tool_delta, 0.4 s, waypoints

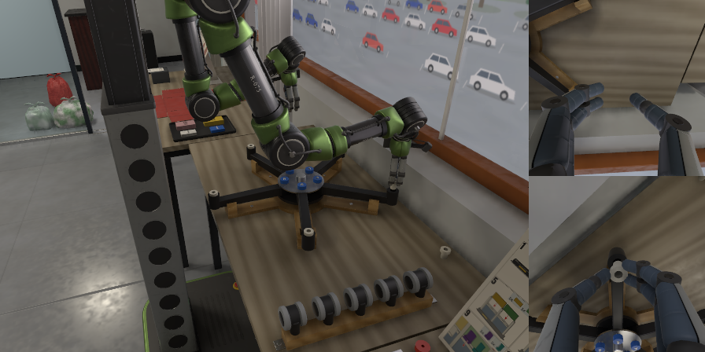R 376 615 1023, -1 100 -3, -23 -3 -97, 15, tips 0 -16 145, 12 16 146, -12 16 146. L 86 518 1426, 9 99 8, -22 -6 98, 36, tips 0 27 145, 12 -26 146, -12 -27 147. Base. Camera 740, -2 50 86, 100 3 0

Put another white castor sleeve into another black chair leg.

R500500510500500500486t500510497i500492497m500491497 L500500499501500499501t500500500i500500500m500499500 B500500500
